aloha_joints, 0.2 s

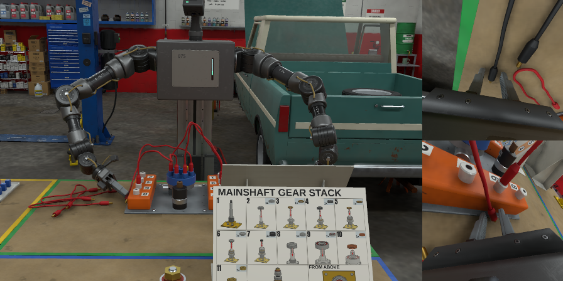R joints 51 54 -110 83 15 23 -172, 502 -278 31, 42 78 -46, 75 -2 66, 27. L joints 75 40 -124 51 -64 25 -63, 468 501 19, -31 -6 -95, 20 -98 0, 34. Torso joints 923. Base. Camera 2130 -23 697, -96 5 -26, 4 100 2
[1.306, 0.694, -2.164, 0.893, -1.124, 0.434, -1.100, 0.31, 0.889, 0.950, -1.922, 1.443, 0.270, 0.400, -2.994, 0.25, 0.923, 0.000, 0.000, 0.000]

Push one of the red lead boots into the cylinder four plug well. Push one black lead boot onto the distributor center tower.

[1.305, 0.693, -2.164, 0.892, -1.124, 0.435, -1.101, 0.00, 0.888, 0.951, -1.922, 1.443, 0.270, 0.401, -2.994, 0.00, 0.923, 0.000, 0.000, 0.000]
